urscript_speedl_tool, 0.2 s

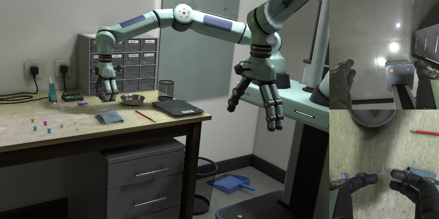R -244 481 1655, -1 100 -1, 60 0 -80, 27, tips 0 -26 159, 15 24 160, -15 24 160. L 286 333 1087, 0 100 0, -54 0 84, 152, tips 0 92 177, 15 -91 178, -15 -91 178. Camera 532, 2 29 96, 100 -6 0

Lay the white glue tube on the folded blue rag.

speedl(in_tool([-0.005, -0.004, 0.003, -0.02, 0.00, -0.01]), a=5) # right
rq_move(210) # right
set_thumb([0.000, 0.000, 0.000]) # right
set_index([0.000, 0.000, 0.000]) # right
set_middle([0.000, 0.000, 0.000]) # right
speedl(in_tool([0.000, 0.000, 0.000, 0.00, 0.00, 0.00]), a=5) # left
rq_move(0) # left
set_thumb([0.000, 0.000, 0.000]) # left
set_index([0.000, 0.000, 0.000]) # left
set_middle([0.000, 0.000, 0.000]) # left
